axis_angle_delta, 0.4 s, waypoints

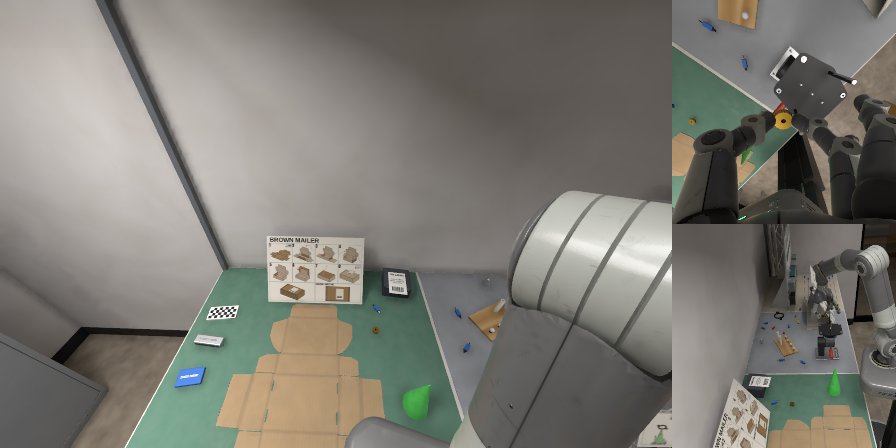R 415 -261 339, -1 -4 -100, -64 -77 4, 19, tips 0 -23 175, 30 94 176, 0 19 177, -30 97 176. Base. Camera 22 181 903, 75 22 -62, 28 -96 0

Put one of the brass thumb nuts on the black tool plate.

position: -6.1 -4.9 -5.2; rotation: 0.03 0.35 0.93 1.7; gripper: 0.4; thumb: 0.0 1.3 -0.5; index: 0.0 0.1 0.0; middle: 0.0 -2.2 -0.9; ring: 0.0 0.1 0.0
base: 0.0 0.0 0.0
